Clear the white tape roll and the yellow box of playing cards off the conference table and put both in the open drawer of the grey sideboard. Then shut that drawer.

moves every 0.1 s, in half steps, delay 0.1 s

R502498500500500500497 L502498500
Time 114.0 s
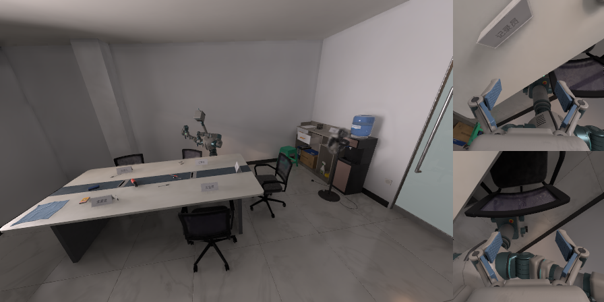C521 R314688902500600499415500552096e284673965 L382700821500600499415500553096e460666829

R500502490500502500500
R496508472500506500490e492508467
R492516449500512500500
R487524427500518500493
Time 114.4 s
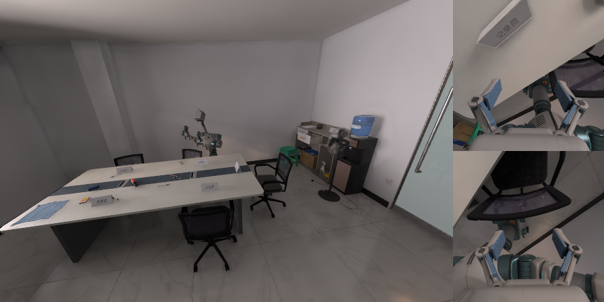C521 R313690898500600499416500555086e283673962 L382700821500600499415501553096e460666829

R485530412500520502500
R484532405500522502492
R483534403498522500500e511496431
R481534401498522501492
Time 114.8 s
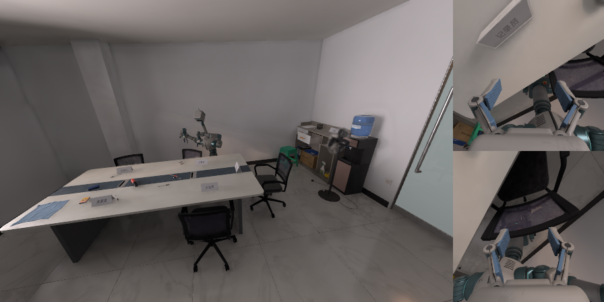C521 R309697879500600501426500567072e284673949 L382700821500600499415501553096e460666829

R481534401498524501500 L503496503
R481534401498524501492
R481536403498522501500e524506419
R481536401498522501493
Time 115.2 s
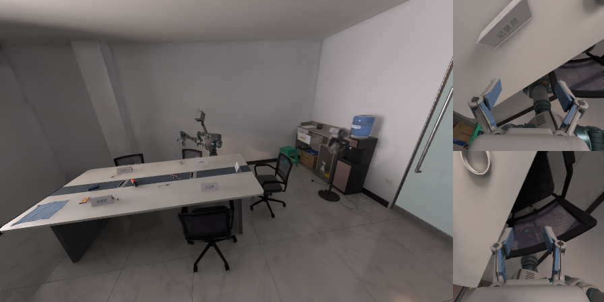C521 R305705858500600501438500579057e287673934 L382700821500600499415501553096e460666829

R483536403498524501500
R483538403498524501494
R482546407498522501500
R483556411498522501500
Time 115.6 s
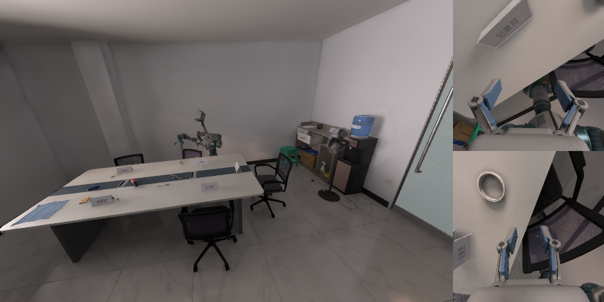C521 R300715834501600501454499589044e296678911 L382700821500600499415500553096e460666829

R485566420497524503500
R487574429497524503500
R488580439498520501500
R490584450498518501500
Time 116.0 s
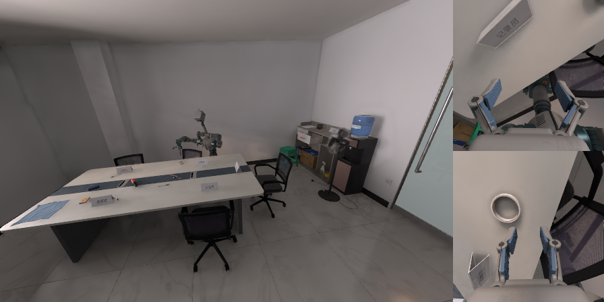C521 R297731818501600502469499595044e303688896 L382700821500600499415500553096e460666829

R493580463498512501500
R493570478
R497556487
R498540493
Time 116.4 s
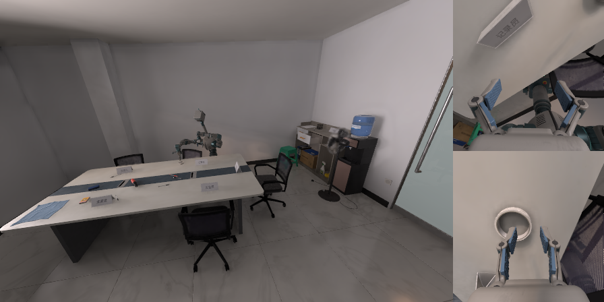C521 R295746811500600501475499597044e306698890 L382700821500600499415500553096e460666829

R499522498498500501500e508514492
hold
hold
hold
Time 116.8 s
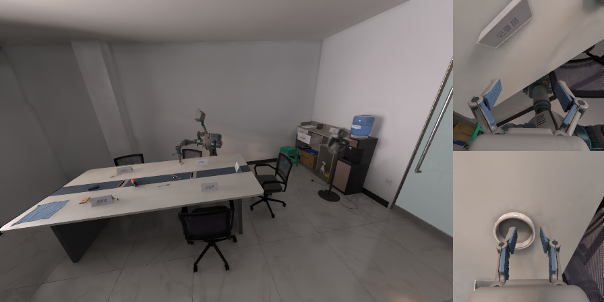C521 R295750810500600501474499597044e306698890 L382700821500600500415500553096e460666829

hold
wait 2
R502496509
R502494509
hold
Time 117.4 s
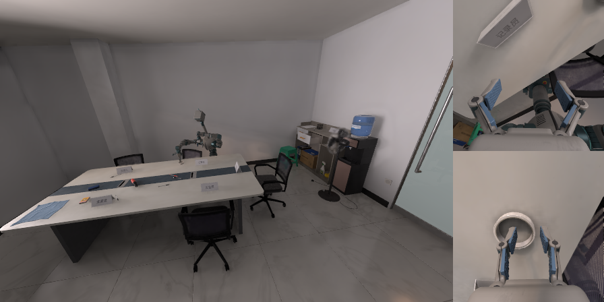C521 R295750811500600500475500597044e306698891 L382700821500600500415500553096e460666829

hold
hold
R501498506
R500500510
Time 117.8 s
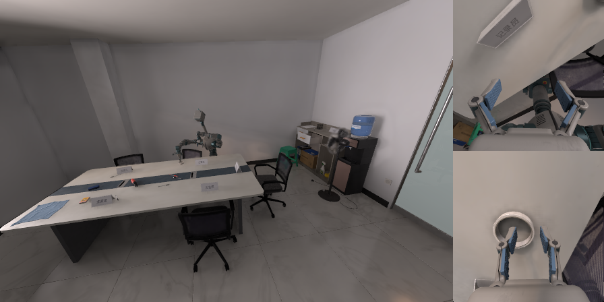C521 R295749811500600500475500597044e305698891 L382700821500600499415500553096e460666829

R499502514
R501502515
R501502515
R501502515
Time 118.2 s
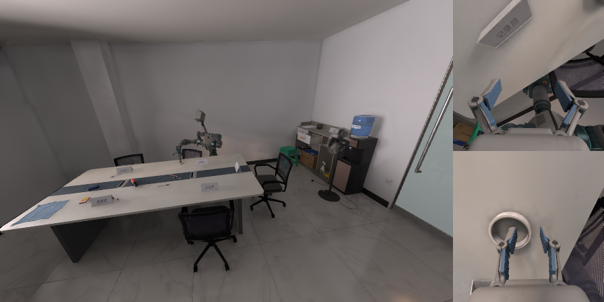C521 R295750813500600500475500597044e303697893 L382700821500600499415500553096e460666829

R501502515
R499504514
R500504510
R501506506
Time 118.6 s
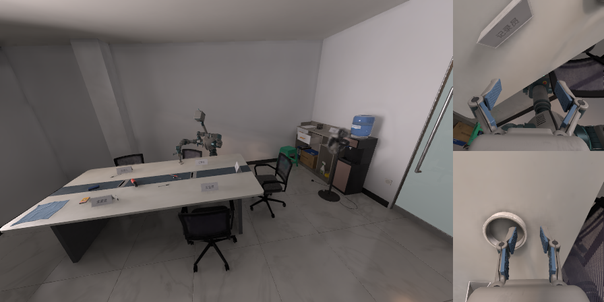C521 R295752815500600500475500597044e300697896 L382700821500600499415500553096e460666829

R501508504
R501510504
R501508504
R501508502
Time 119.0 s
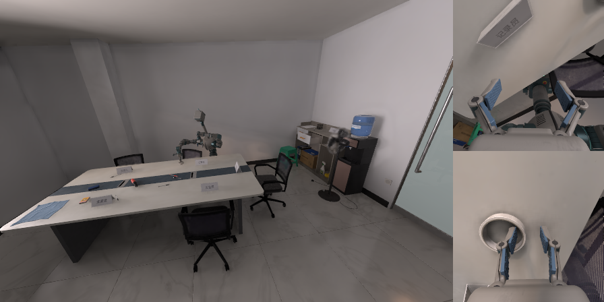C521 R295754816500600500474500597044e300697896 L382700821500600499415500553096e460666829

R501506502
R501506502
R499506504
R501506504
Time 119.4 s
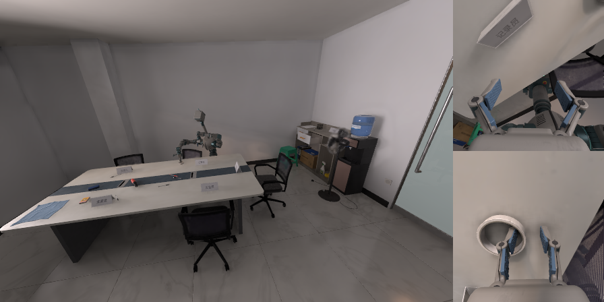C521 R295756815500600500474500597044e299699896 L382700821500600499415500553096e460666829

R501496502
hold
hold
R501498504
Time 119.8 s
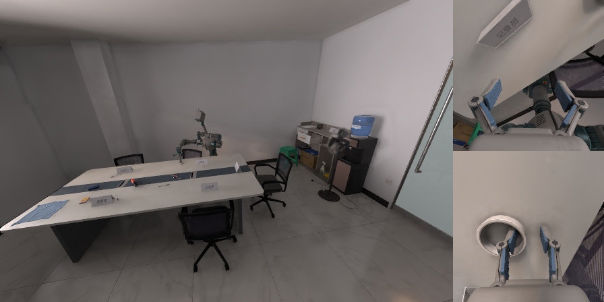C521 R295756815500600500474500597044e299699895 L382700821500600499415500553096e460666829

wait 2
R499494504
R499490504500500500460
R501490502500500500460
R501494502500500500460
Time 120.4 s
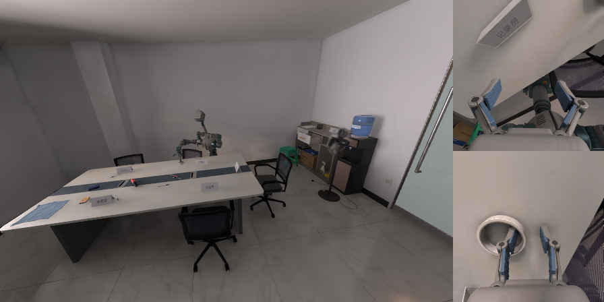C521 R295755816500600500475500597040e299698896 L382700821500600499415500553096e460666829

R501498502500500500467
hold
hold
hold
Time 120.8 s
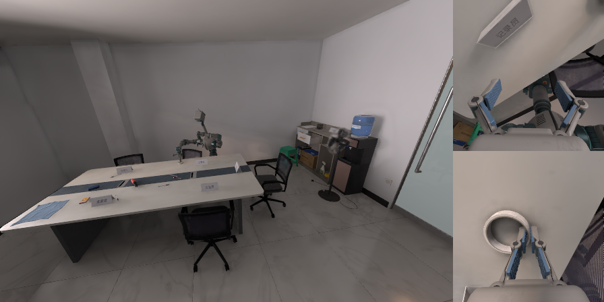C521 R295755815500600500475499597007e299698895 L382700821500600499415500553096e460666829

hold
R501470504498500500500
R501440504498502500500
R502414509498512500500
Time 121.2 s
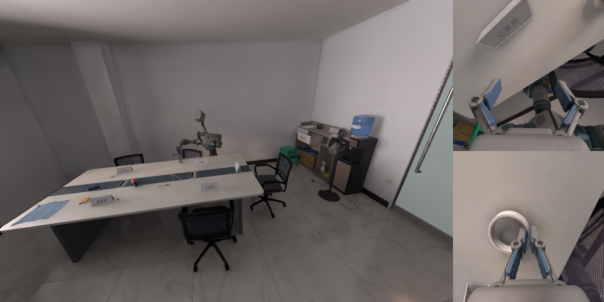C521 R295752816500600500475500597006e299698896 L382700821500600500415500553096e460666829

R506402518500522500500
R509396531502530500500
R514402545502534500500
R518412562500536498500
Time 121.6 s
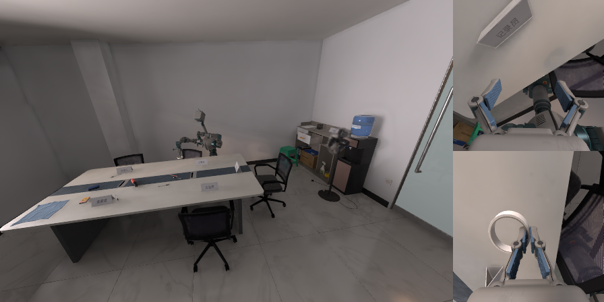C521 R296731820500600499492501600006e301688899 L382700821500600500415500553096e460666829

R522424578500536498500e479448559
R527442591502536499500
R530458598502536499500
R531474602502536499500
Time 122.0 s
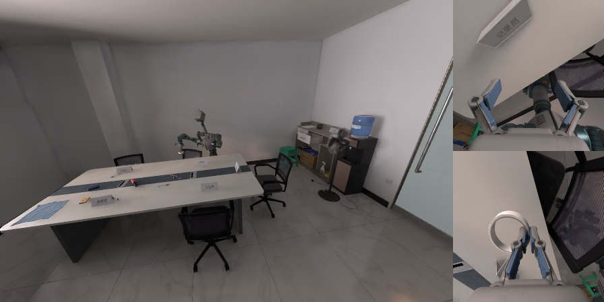C521 R301717837499600499519501598006e295676914 L382700821500600500415500553096e460666829

R532482605502536499500
R530488598502532499500e478486575
R526490587502528499500
R522492571502524499500
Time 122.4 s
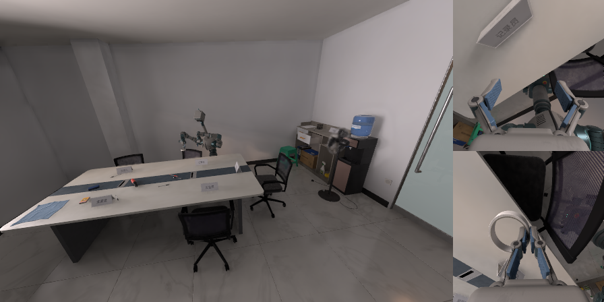C521 R308714859500600499544501590006e288671936 L382700821500600499415500553096e460666829

R517494556502520499500e483514529
R511496531e485518509
R505498512
hold
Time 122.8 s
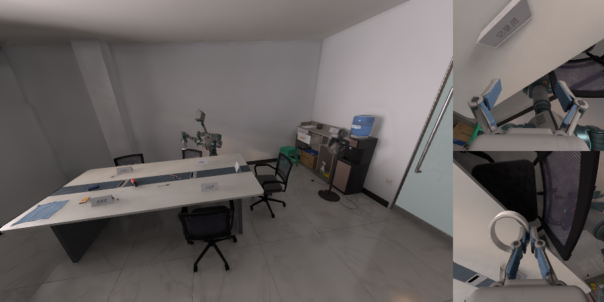C521 R310713867500600499552500585006e285673941 L382700821500600499415500553096e460666829

hold
hold
R502498500
R502498499
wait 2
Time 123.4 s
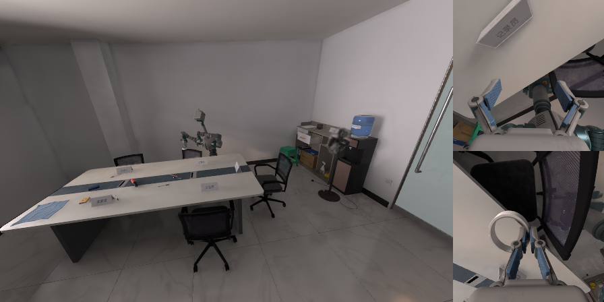C521 R311714866500600500552500585006e285673941 L382700821500600499415500553096e460666829

hold
R502494500 L501496502
R503488503 L503490503e494506492
R503480503e494504490 L503480503e492506490
R503474503e493504488 L503474503e490500489
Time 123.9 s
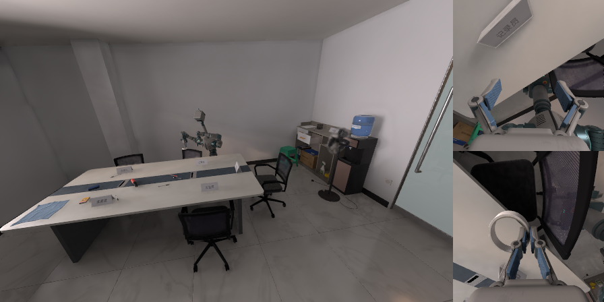C521 R311712867500600500552500585006e286672941 L382699821500600499415500553096e460667829

R501470502e497494489 L503470503498500500500e489492493
R501462502498500501500e500484492 L501462502e490484498
R503456503e502478492 L503456505e490478500
R503450503e504472493 L503452505500500502500e490474500
